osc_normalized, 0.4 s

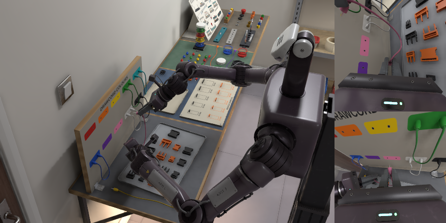R 640 -100 223, 69 27 -67, 23 -96 -15, 9. L 640 10 103, 52 -63 -58, -67 12 -73, 10. Base. Camera 77 1091 1276, 27 -73 -63, -94 -35 0

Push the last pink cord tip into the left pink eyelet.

[0.131, 0.019, -0.331, 0.079, 0.131, -0.229, 1.00, 0.102, 0.057, 0.093, 0.276, -0.547, -0.319, 1.00, 0.000, 0.000, 0.000]
